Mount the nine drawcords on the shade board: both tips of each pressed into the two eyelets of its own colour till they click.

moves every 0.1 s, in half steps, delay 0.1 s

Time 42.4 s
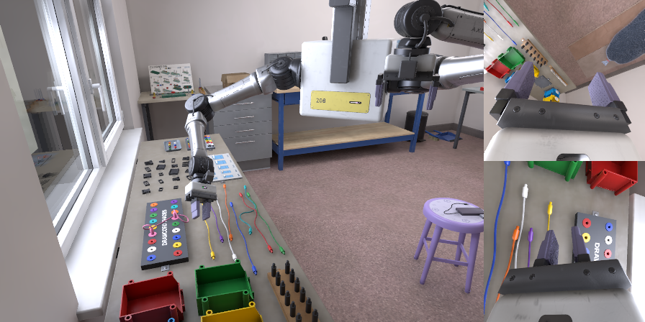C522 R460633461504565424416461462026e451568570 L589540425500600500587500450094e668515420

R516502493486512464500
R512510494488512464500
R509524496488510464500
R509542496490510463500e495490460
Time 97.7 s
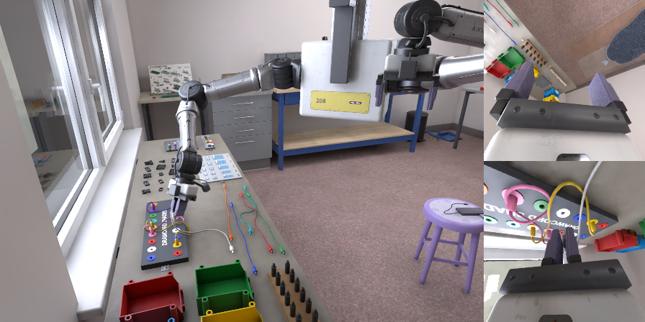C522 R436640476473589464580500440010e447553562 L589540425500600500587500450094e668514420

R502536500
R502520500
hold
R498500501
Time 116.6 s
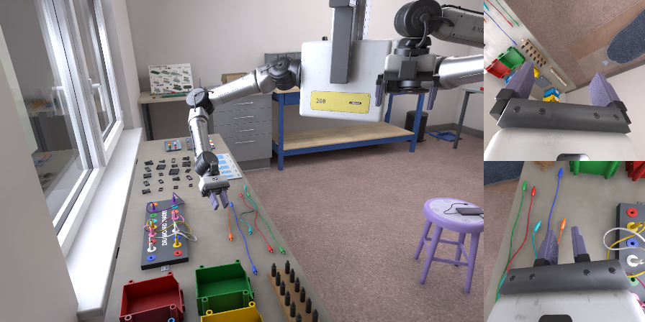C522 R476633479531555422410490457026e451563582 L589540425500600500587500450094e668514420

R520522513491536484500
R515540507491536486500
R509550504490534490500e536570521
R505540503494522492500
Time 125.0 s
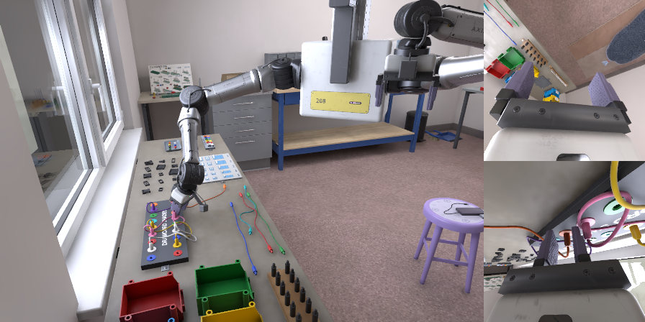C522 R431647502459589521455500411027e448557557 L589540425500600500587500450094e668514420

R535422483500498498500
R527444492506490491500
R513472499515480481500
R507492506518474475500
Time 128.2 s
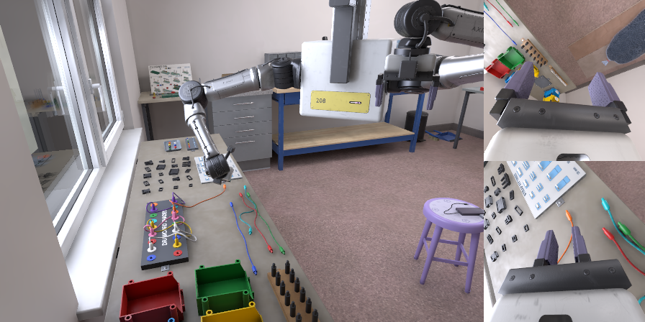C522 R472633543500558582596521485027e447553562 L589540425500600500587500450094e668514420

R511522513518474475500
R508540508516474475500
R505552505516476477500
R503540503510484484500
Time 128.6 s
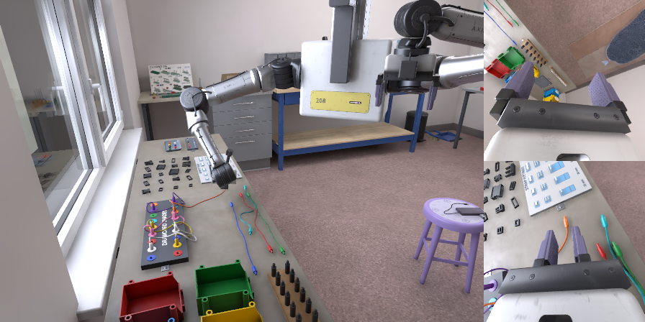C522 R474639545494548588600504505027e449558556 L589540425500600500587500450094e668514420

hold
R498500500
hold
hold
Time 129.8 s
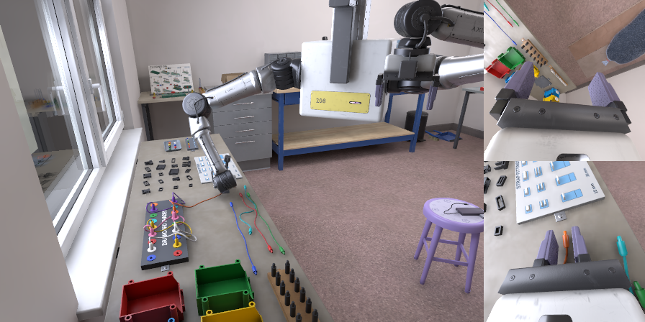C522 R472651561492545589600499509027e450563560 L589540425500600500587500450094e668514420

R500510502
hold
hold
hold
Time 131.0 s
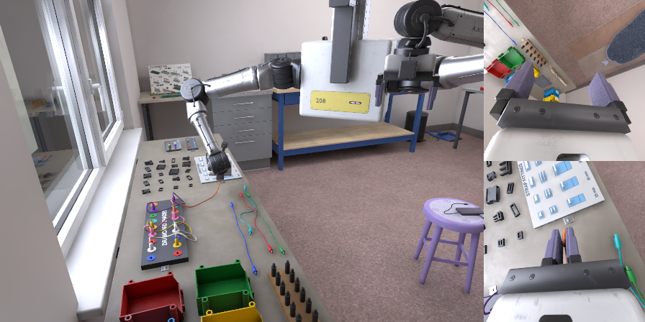C522 R468636559495561579600506502010e447552574 L589540425500600500587500450094e668514420

R438462465465514510500
R431470461465512510500
R429478459465512510500
R426486456463514510500
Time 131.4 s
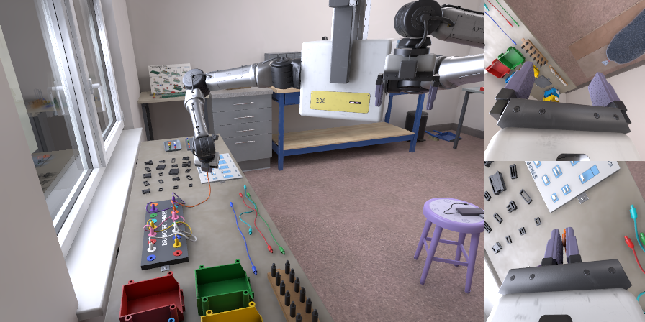C522 R455628552497579561599512490010e448544588 L589540425500600500587500450094e668514420

R426492456463514510500
R426494456464514512500
R428496457464512512500
R430498457465512510500
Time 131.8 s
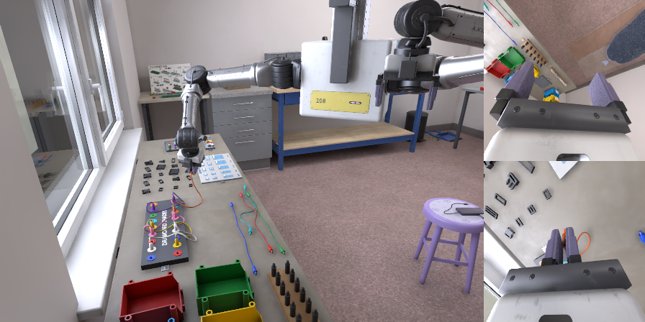C522 R440627543495592540596515476010e449541593 L589540425500600500587500450094e668514420

R429500459463512510500
R429500459463514510500
R429500459463514510500e498494500
R430500457465512510500e497494493
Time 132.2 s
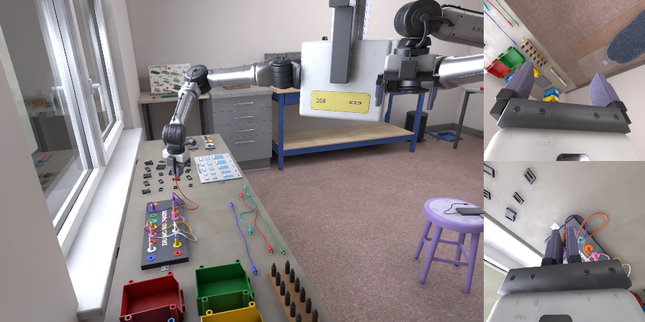C522 R425626535491598516592514464010e450540595 L589540425500600500587500450094e668514420

R430500457464512512500
R435502462462514512500
R442504466463514510500
R453514473463514510500
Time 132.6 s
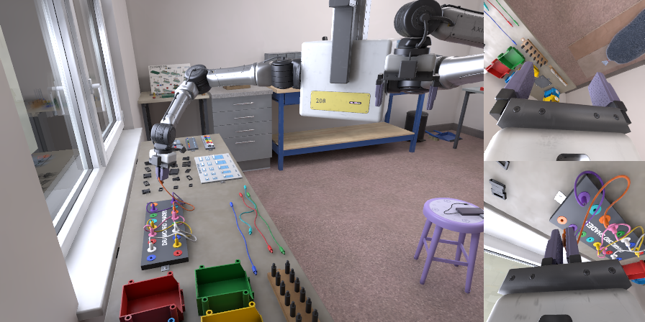C522 R411627526484598491587510452010e449540594 L589540425500600500587500450094e668514420

R466526480465512510500
R479546491465512510500
R488560497467512511500
R496562499478508505500
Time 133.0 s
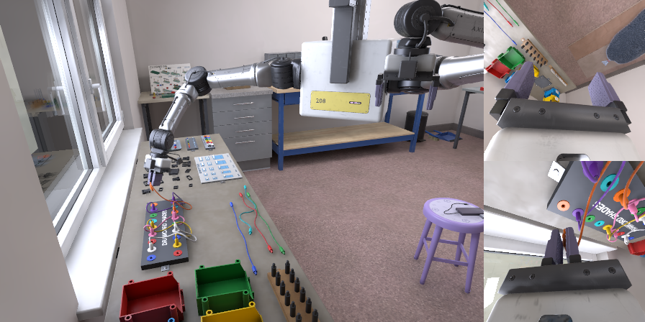C522 R404633523475592469582503443010e449542594 L589540425500600500587500450094e668514420

R502556499489504502500
R502546500
R501536502
R501520502
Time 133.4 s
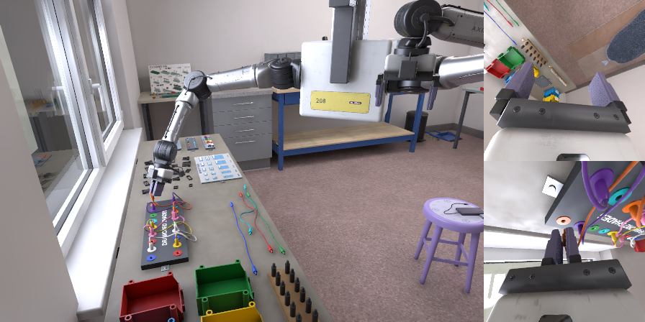C522 R404644523473589463580500440010e449546590 L589540425500600500587500450094e668514420

R500508500
hold
hold
R501506502
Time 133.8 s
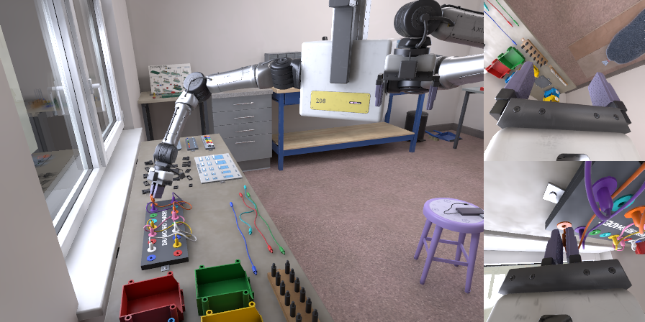C522 R404645523472589463580500440010e449547589 L589540425500600500587500450094e668514420

R501512502
R500516502
R500516500
R503516505e497502487
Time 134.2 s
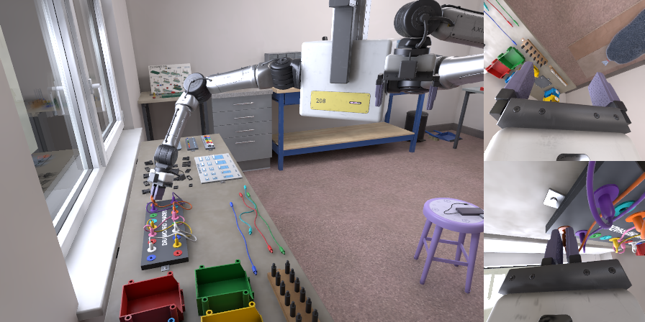C522 R404647523472589463580500440010e449548588 L589540425500600500587500450094e668514420

R508520508e497502487
R510526510e498508489
R510530510
R510528510
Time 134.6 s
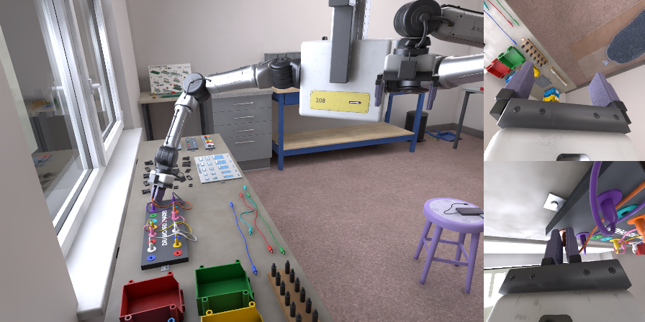C522 R404649523472588461580500440010e448548587 L589540425500600500587500450094e668514420

hold
R508520508507500497500
hold
hold
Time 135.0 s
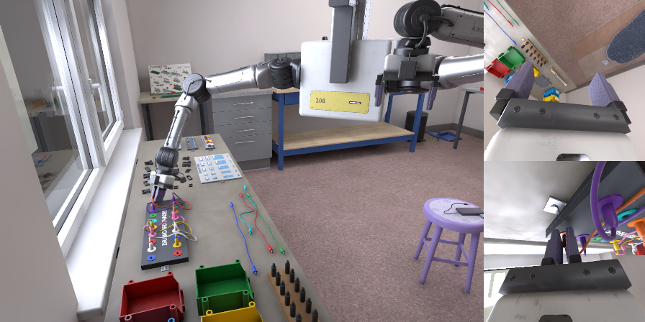C522 R404650523472588461580500441010e448549587 L589540425500600500587500450094e668514420

R510524510
hold
R505514505
R500500500505500497516
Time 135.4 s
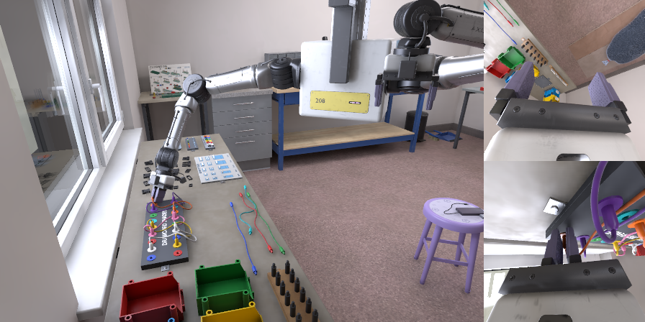C522 R404650523472588461580500441010e448549586 L589540425500600500587500450094e668514420

R500498498505500497500
hold
hold
hold
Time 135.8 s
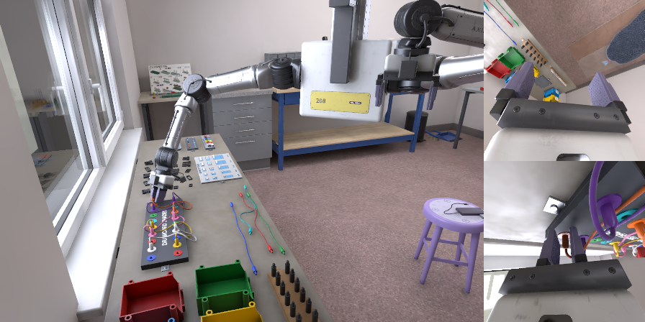C522 R404650523473589463581500441025e448549586 L589540425500600500587500450094e668514420

hold
R500496502
R506474512
R515448522
R521428532
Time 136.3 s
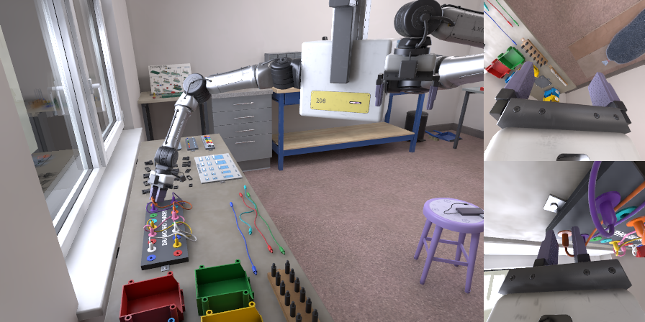C522 R405648523473589463581500441026e448547587 L589539425500600500587500450094e668514420

R523424532502500499500
R525446518509496490500
R531474499516490477500
R550494481519486470500
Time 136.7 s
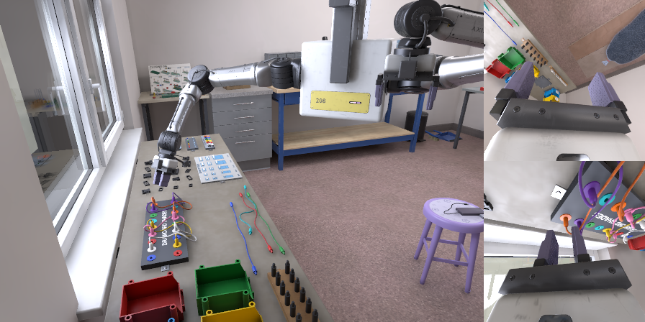C522 R409634530475591466581500441026e452541601 L589540425500600500587500450094e668514420

R570498473521484470500
R591502470523482472500
R606502467524482475500
R613500462524482475500
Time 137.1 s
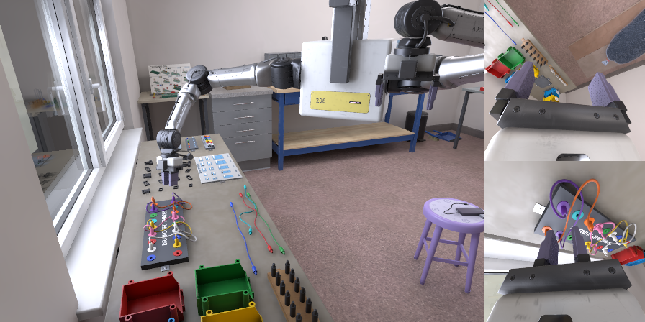C522 R423633525497598478586491450026e450541596 L589540425500600500587500450094e668514420

R613500462524480477500e485506447
R613502464523478479500e485506439
R613500462523476481500e486506429
R613500462525476481500
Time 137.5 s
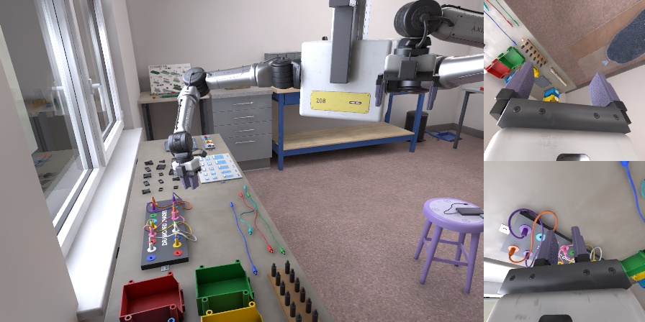C522 R446633517515599496590484460026e448542587 L589540425500600500587500450094e668514420

R613500462526474484500
R611500464527474488500
R606500467527474490500
R591500472527474492500e505514399
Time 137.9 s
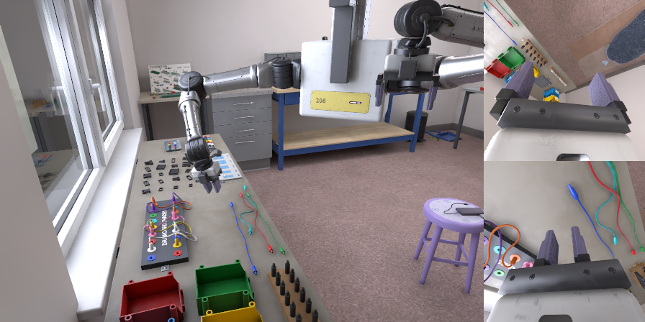C522 R469633510525595517594480473026e446545570 L589540425500600500587500450094e668514420

R569500477528474496500
R540500485529474498500
R520500492529474500500
R509500498528474502500
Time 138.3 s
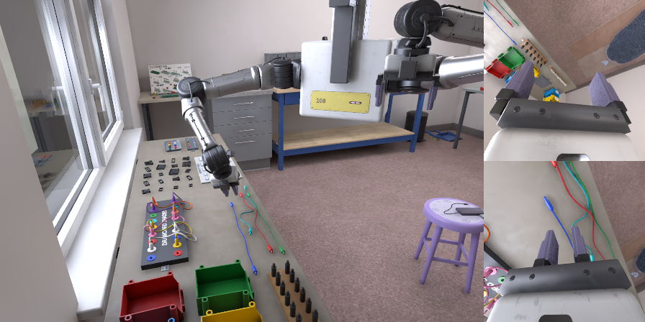C522 R484633505523589540597481487026e447548550 L589540425500600500587500450094e668514420

R502500500530476505500
R500500500531478507500
R500500498531478509500
R500500500530478511500
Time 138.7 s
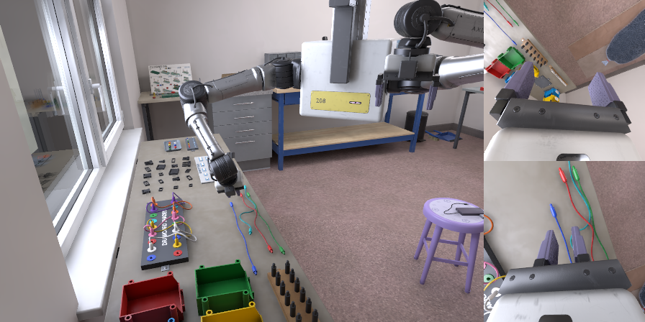C522 R485633505512578561599485501026e451550537 L589540425500600500587500450094e668514420

R500502500532480513500
R500512500531484515500
R500524500531484515500
R500540500533486518500e547538437
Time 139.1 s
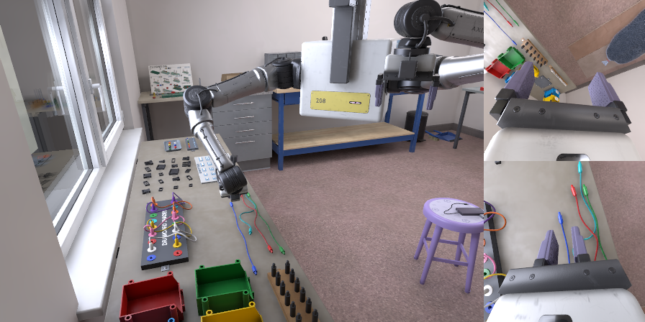C522 R485634505496563577599492512026e457554525 L589540425500600500587500450094e668514420

R500550500531488517500
R500538498518492512500
hold
hold
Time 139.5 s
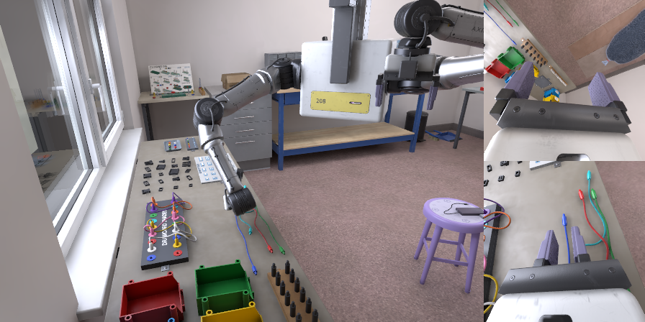C522 R485643504483546587598499519026e466562514 L589540425500600500587500450094e668514420

R498500501500500500500
R502500500
R501502506
R490510537
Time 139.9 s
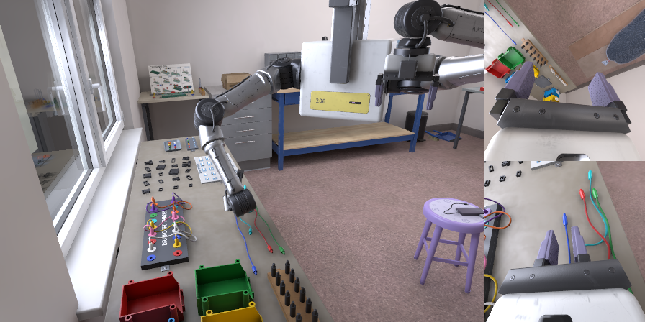C522 R485643505483545587598500520026e466562514 L589540425500600500587500450094e668514420

R479520571
R479530581
R485534564
R494536536
